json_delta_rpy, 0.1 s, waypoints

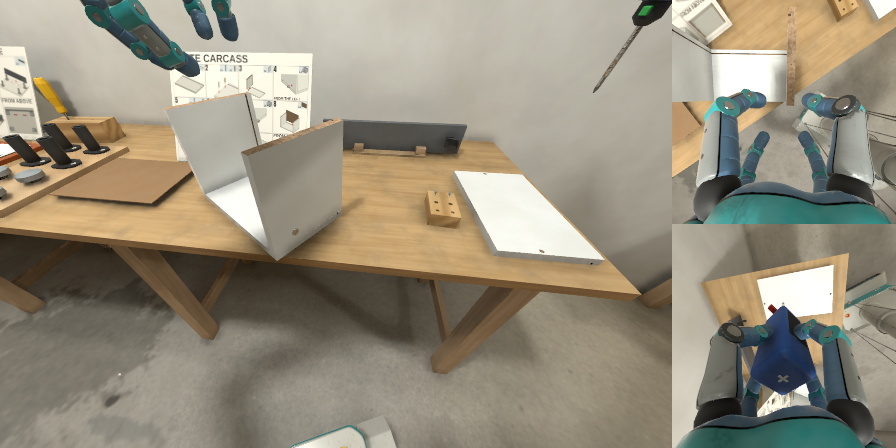R 443 -532 420, 7 -12 -99, -22 97 -13, 34, tips 0 -24 122, 23 0 122, 0 24 122, -25 0 122. L 447 36 315, 25 -35 -90, -24 -93 29, 55, tips 0 34 123, 34 0 123, 0 -34 123, -34 0 123. Base. Head -15 42. Camera 157 -22 328, 72 -19 -67, -26 -97 0

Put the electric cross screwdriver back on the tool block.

{"right": {"position": {"x": -0.9, "y": 7.8, "z": 7.5}, "rotation": {"roll": -2.6, "pitch": 1.6, "yaw": 3.8}, "grip": 0.17, "thumb": {"thumb_x": 0.0, "thumb_y": 36.6, "thumb_z": -28.4}, "index": {"index_x": -47.1, "index_y": 3.0, "index_z": -45.0}, "middle": {"middle_x": -2.0, "middle_y": -49.0, "middle_z": -51.0}, "ring": {"ring_x": 49.0, "ring_y": 2.0, "ring_z": -51.0}}, "left": {"position": {"x": -0.4, "y": 0.0, "z": 0.2}, "rotation": {"roll": -0.1, "pitch": 0.9, "yaw": 0.3}, "thumb": {"thumb_x": 0.0, "thumb_y": 0.8, "thumb_z": -0.3}, "index": {"index_x": 0.4, "index_y": 0.0, "index_z": 0.0}, "middle": {"middle_x": 0.0, "middle_y": -0.2, "middle_z": 0.0}, "ring": {"ring_x": -1.1, "ring_y": 0.0, "ring_z": -0.4}}, "base": {"forward": 0.9, "left": 0.0, "turn_left": 0.0}, "head": {"pan": 0.2, "tilt": 0.0}}
